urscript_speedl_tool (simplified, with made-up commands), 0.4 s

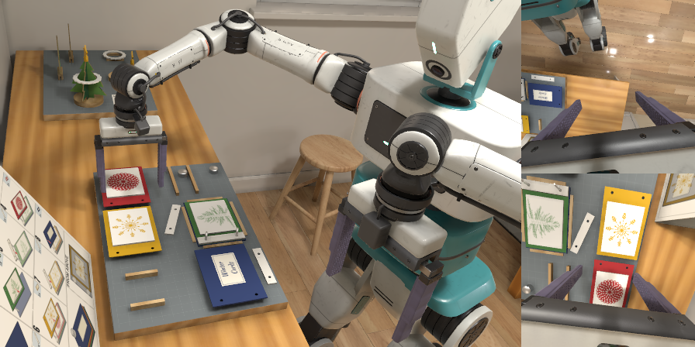R -214 712 978, 0 100 0, -94 0 -33, 120. L 221 533 510, 0 100 0, 57 0 -82, 128. Base. Camera 792, 7 55 83, 99 -12 0

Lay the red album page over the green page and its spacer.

right: speedl(in_tool([-0.036, 0.034, 0.001, 0.00, 0.00, 0.00]), a=5)
right: rq_move(15)
left: speedl(in_tool([0.000, 0.000, 0.000, 0.00, 0.00, 0.00]), a=5)
left: rq_move(0)
set_base([0.000, 0.000, 0.000])
